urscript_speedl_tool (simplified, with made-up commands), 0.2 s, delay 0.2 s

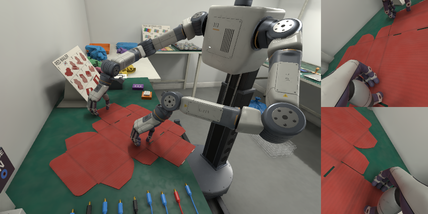R -276 477 720, 5 100 8, -64 9 -76, 49, tips 15 15 125, 21 78 125, 4 80 125, -12 79 122, -28 80 109. L -42 478 518, 0 100 0, 100 0 8, 20, tips 17 -29 125, 22 -64 125, 4 -64 125, -12 -65 122, -28 -67 109. Base. Camera 496, 3 52 85, 100 -6 0

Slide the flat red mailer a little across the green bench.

right: speedl(in_tool([0.012, -0.141, 0.015, -0.02, 0.06, 0.46]), a=5)
right: rq_move(131)
right: set_thumb([0.000, 0.000, 0.000])
right: set_index([0.000, 0.000, 0.000])
right: set_middle([0.000, 0.000, 0.000])
right: set_ring([0.000, 0.000, 0.000])
right: set_little([0.000, 0.000, 0.000])
left: speedl(in_tool([-0.004, 0.004, 0.000, 0.00, 0.00, 0.47]), a=5)
left: rq_move(199)
left: set_thumb([0.000, 0.000, 0.000])
left: set_index([0.000, 0.000, 0.000])
left: set_middle([0.000, 0.000, 0.000])
left: set_ring([0.000, 0.000, 0.000])
left: set_little([0.000, 0.000, 0.000])
set_base([0.000, 0.000, 0.00])
